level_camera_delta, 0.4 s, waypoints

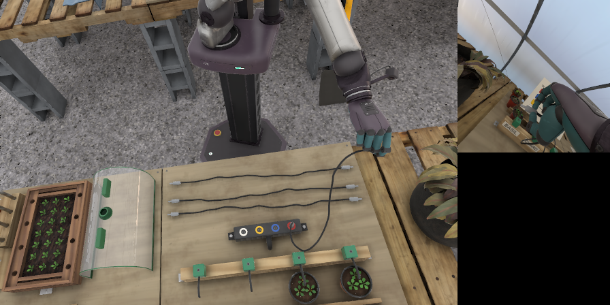R 283 674 349, 4 84 -54, 20 -54 -82, 0, tips 18 35 106, 19 56 108, 6 45 63, -10 42 56, -22 42 51. Base. Camera 958, -10 87 49, 99 11 0

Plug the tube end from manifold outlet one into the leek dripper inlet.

R371402526474469527499t502518490i504483488m500500500r500500500l501500500 B500500500
